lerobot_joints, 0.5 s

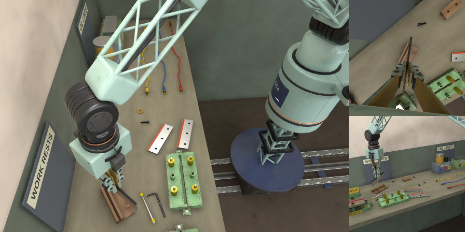R joints -28 52 78 0 47 73, 868 449 143, 5 2 -100, -70 -71 -5, 5. Torso joints 220. Base. Camera 718 784 849, -7 -64 -77, -100 10 0
{"j1.pos": -28.3, "j2.pos": 52.3, "j3.pos": 77.7, "j4.pos": -0.3, "j5.pos": 46.7, "j6.pos": 73.0, "grip.pos": 3, "t1.pos": 220.1, "forward.pos": 0.0, "left.pos": 0.0, "turn_left.pos": 0.0}

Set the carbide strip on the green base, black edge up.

{"j1.pos": -29.3, "j2.pos": 47.8, "j3.pos": 87.4, "j4.pos": -0.1, "j5.pos": 43.0, "j6.pos": 41.4, "grip.pos": 0, "t1.pos": 220.1, "forward.pos": 0.1, "left.pos": 0.1, "turn_left.pos": 0.0}
